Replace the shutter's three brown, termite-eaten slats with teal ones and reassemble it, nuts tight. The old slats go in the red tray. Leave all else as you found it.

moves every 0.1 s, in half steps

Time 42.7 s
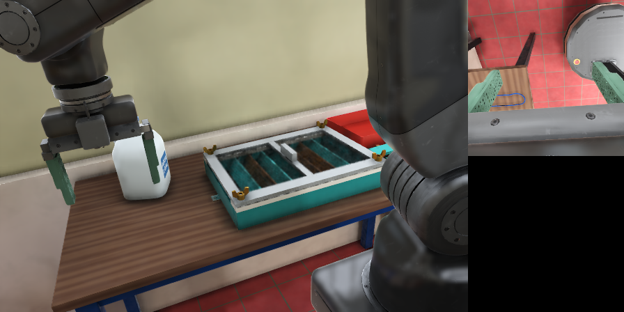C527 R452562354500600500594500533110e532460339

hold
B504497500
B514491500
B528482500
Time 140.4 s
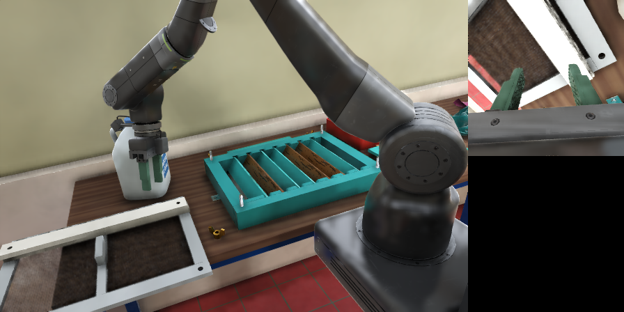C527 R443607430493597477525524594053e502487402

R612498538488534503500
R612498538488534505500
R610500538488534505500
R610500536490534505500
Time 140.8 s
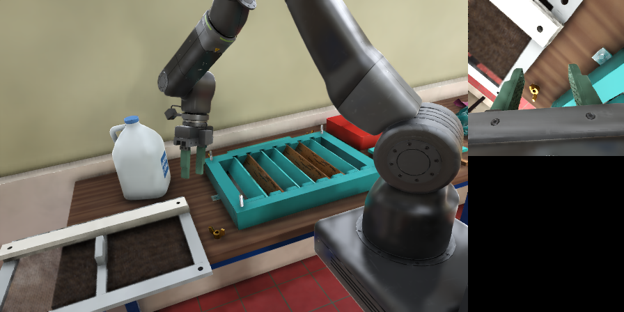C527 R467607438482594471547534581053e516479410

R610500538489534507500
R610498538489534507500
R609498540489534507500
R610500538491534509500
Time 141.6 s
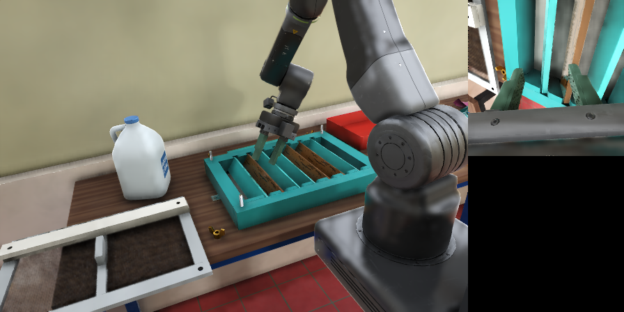C527 R515609451453585475575553540053e547474427

R559548460495530510500
R523552464498518506500
R494550475500508502500
R481542487
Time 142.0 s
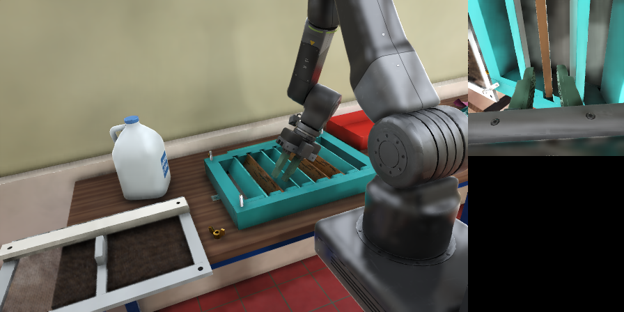C527 R521620444445582481577558527024e551480436

R481532491
R482526493
R486522495500500500476
R492512497
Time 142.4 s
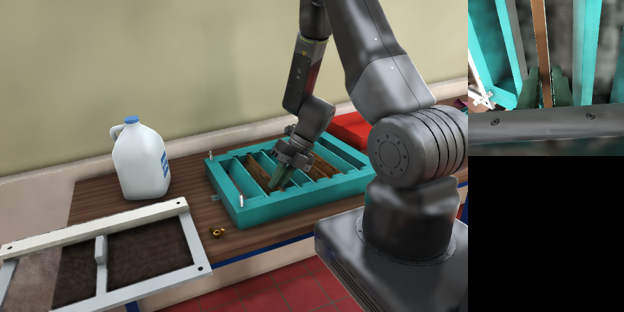C527 R518626443445582481577558527010e546484440

hold
hold
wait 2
R512488503
R526468508
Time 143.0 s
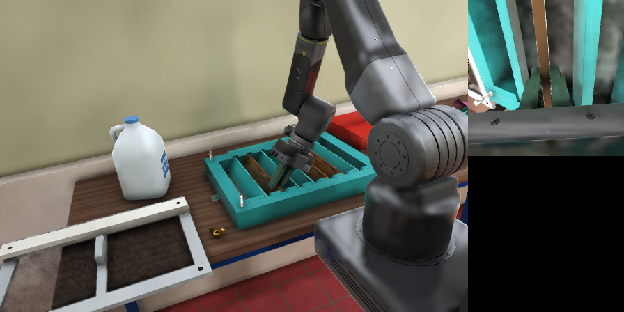C527 R518625443445582481577558527009e547484440

R533452510
R537446513
R539436517500506500500
R541428521500512500500
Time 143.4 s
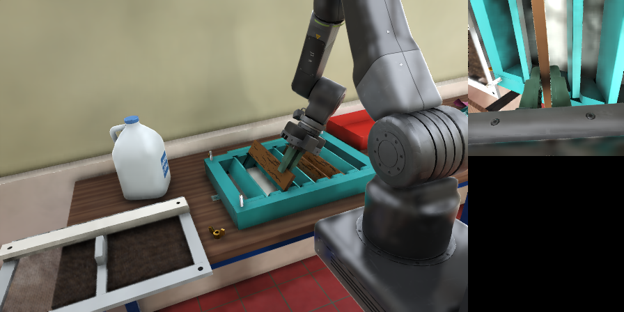C527 R526613446445582482578558525009e555474430

R546436533500524500500
R553452550500534500500
R567476571500540500500
R580494584500544500500
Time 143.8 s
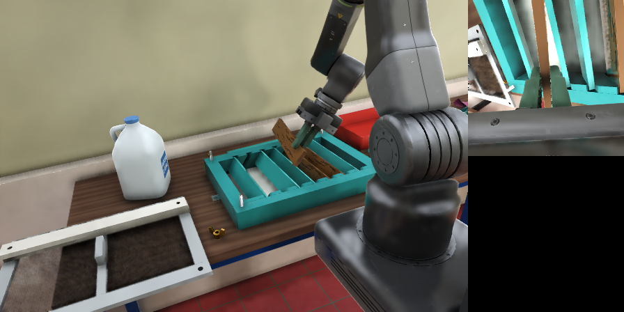C527 R538602457443582495582558506009e566468421

R588502590500546500500
R590504591502546498500
R590504591502546498500
R590504591502546500500
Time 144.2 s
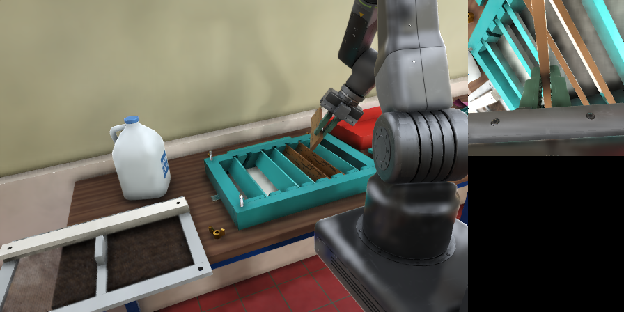C527 R558602477445582515579557478009e576471426

R590504591500546500500
R592502591500546500500
R592502591502546498500
R592504591502546498500
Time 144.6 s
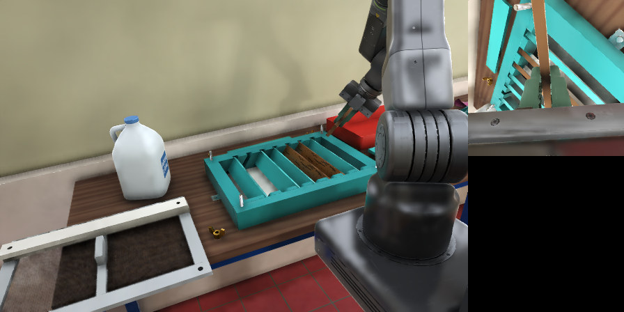C527 R578602497453582533566557452009e585475432

R592504589502546500500
R592502589502546500500
R592502589500546498500
R590504587500546498500
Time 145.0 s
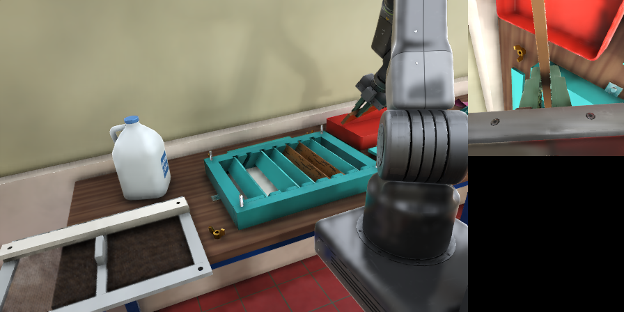C527 R599603516467582547546557432009e591481438

R582510580502542498500
R569522567502534498500
R543552543502522498500
R519580519502512498500
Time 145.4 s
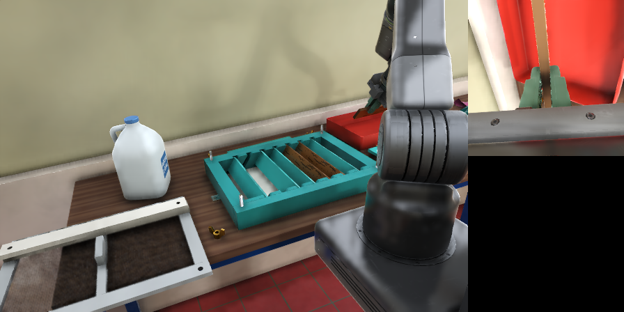C527 R614609530480582554528557423009e596489446

R504586506
R498574500500500500500
R498554498
R498536498
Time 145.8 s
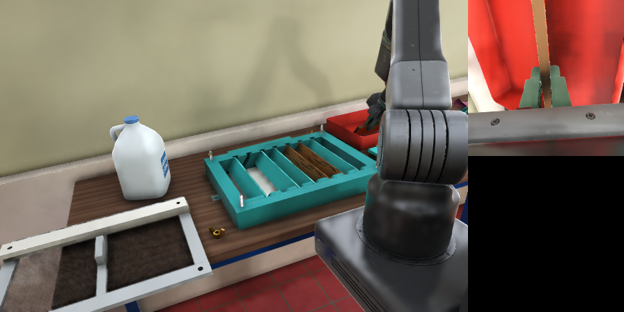C527 R615625531481582554526557422009e599499454

R498516498
hold
hold
R498504498
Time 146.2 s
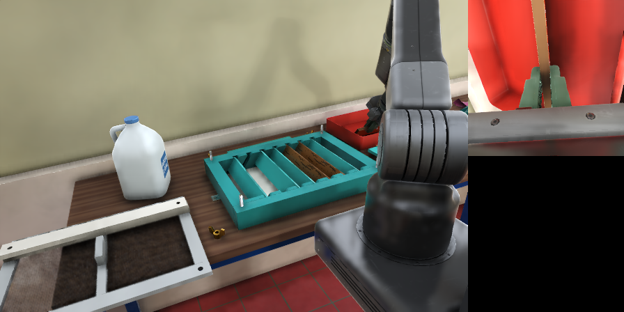C527 R615626531481581555526558423009e600500454

R498502498498500500531
hold
hold
hold
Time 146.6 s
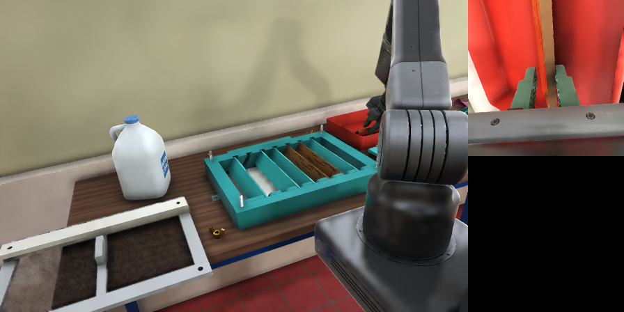C527 R615626531481581555526558423033e599500454

hold
hold
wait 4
R498500498
hold
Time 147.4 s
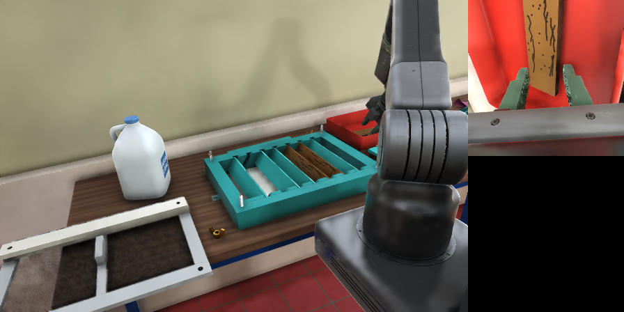C527 R615626531481582555526558423040e599500454

R498500498
R498500498
hold
R500500496
R506496478
R511488465
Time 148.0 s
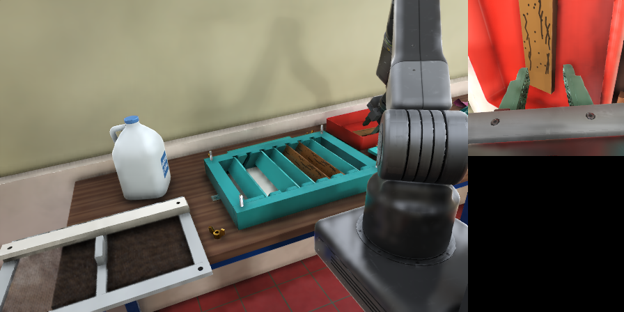C527 R615626528481582555526558423040e600499453

R508466472
R501444490498500500500
R494428496496500498500
R484426497492500497521
